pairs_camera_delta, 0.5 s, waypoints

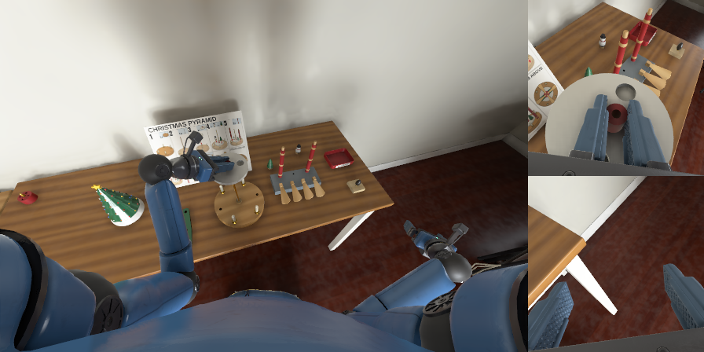R 584 204 731, 38 -16 91, 87 40 -29, 94. L -121 -42 654, 64 -12 76, 64 62 -45, 20. Base. Head 3 54. Camera 826, 0 -58 -81

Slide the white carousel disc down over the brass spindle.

R: position x=+0 y=+0 z=+0 | L: position x=-1 y=+6 z=+6 rotation rx=+0.0 ry=-0.3 rz=-0.4 grip=-20 | base forward=+0 left=+0 turn_left=+0.0
